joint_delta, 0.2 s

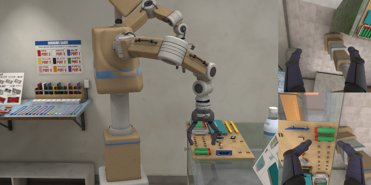R joints 98 69 -124 107 -63 -5 -40, 302 -451 57, 0 0 -100, -97 23 0, 72, tips 0 -45 146, 0 44 147. L joints 131 21 -127 102 -63 33 -104, 396 218 267, 0 0 -100, 0 -100 0, 126, tips 0 75 146, 0 -74 147. Torso joints 740. Base. Camera -162 -1765 580, 15 97 -22, 99 -16 -3

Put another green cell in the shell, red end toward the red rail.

R494498499496507498497501t500500500i500500500 B500500500
